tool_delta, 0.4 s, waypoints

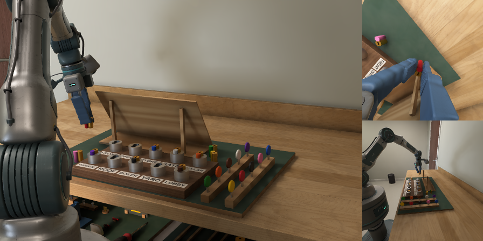R -297 404 1336, 16 99 1, -3 0 100, 14. Camera 498, -1 30 95, 100 5 0

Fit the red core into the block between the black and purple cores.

R456393503491502444487
